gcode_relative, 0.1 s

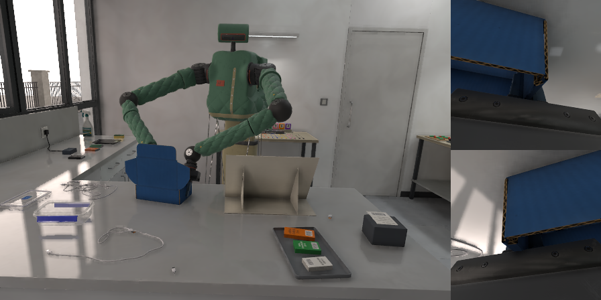R 828 -156 19, 44 6 -90, -14 99 0, 10. L 796 72 29, 47 7 -88, -14 99 0, 9. Base. Camera 2007 823 590, -89 -39 -23, -41 91 2

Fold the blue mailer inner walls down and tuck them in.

T1 G91 G1 X0.0 Y0.3 Z-2.2 A0.0 B0.0 C0.0 S8.2
T2 G91 G1 X-0.6 Y0.1 Z-4.8 A-0.1 B-0.2 C0.0 S5.7
